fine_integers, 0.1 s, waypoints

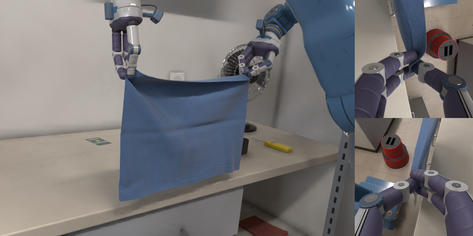R 502 8 312, -22 71 -67, 95 30 0, 0, tips 0 -1 142, 12 3 145, -12 9 147. L 500 378 310, -21 0 -98, -96 17 21, 0, tips 0 3 145, 12 -4 147, -12 -4 147. Camera -111 730 372, 76 -61 -21, -61 -79 8
50153,751,31174,-14099,-19296,-6364,0,0,-128,14241,1151,321,14519,-1152,870,14673,49996,37794,31039,19090,-22766,-2054,0,0,319,14530,1152,-405,14726,-1151,-412,14694

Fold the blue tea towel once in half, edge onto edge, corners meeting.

49361,1348,29174,-14113,-19315,-6315,0,0,383,13984,1152,-291,14238,-1151,-60,14236,49215,38391,29039,19135,-22769,-1905,0,0,-2000,13143,1152,1614,13660,-1152,1536,13657
